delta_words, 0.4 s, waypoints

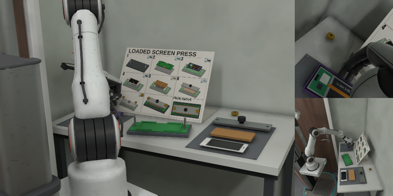R -201 486 1557, 1 100 1, 48 -2 88, 59, tips 21 26 177, 34 107 178, 9 107 178, -14 57 94, -30 56 84. Base. Camera 519, -1 27 96, 100 3 0

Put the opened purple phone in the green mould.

R down 1 close 22t500505500i500493500m500495500l500500500
